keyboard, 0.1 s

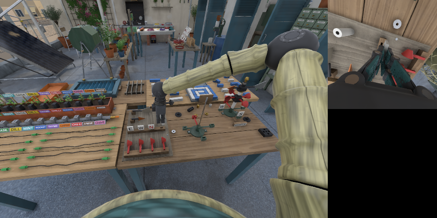R -22 568 530, -1 100 1, 12 1 -99, 5. Base. Camera 677, 0 66 75, 100 0 0

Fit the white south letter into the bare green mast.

> d23 r8 s10 x5
